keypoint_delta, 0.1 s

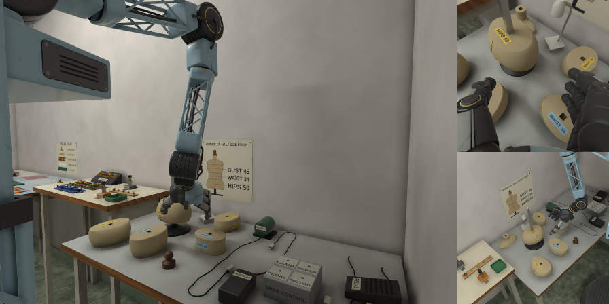R -160 281 920, -11 70 70, 99 1 14, 141, tips 0 -87 176, 30 76 178, 0 77 178, -30 76 178. Camera 415, 0 6 100, 100 0 0

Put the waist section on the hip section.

R557500481486500465449500520t500508500i500496500m500495500r500497500
